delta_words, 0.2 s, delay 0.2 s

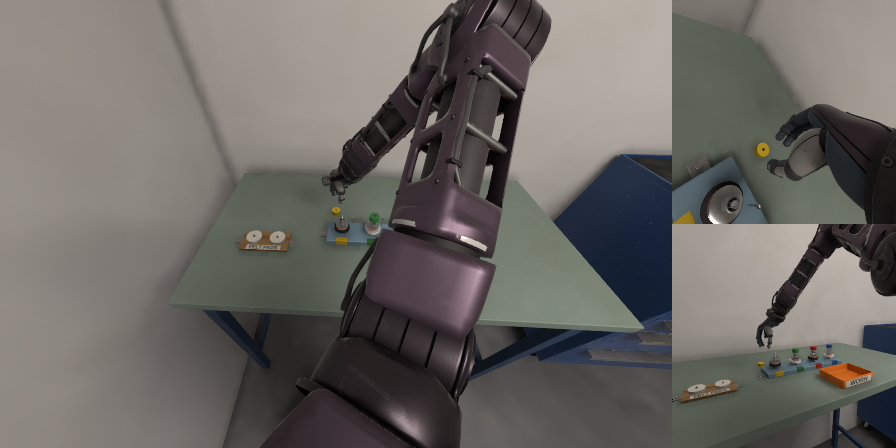R 6 421 519, 0 100 1, -35 -1 93, 27, tips 13 19 104, 20 58 105, 5 59 105, -8 33 52, -18 33 48. Base. Head -61 46. Camera 1371, 0 72 69, 100 0 0

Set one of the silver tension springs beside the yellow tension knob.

R right 12 up 1 near 58 tipnear 1 open 1t500500500i500500500m501501500r500500502l500500502 B500500500
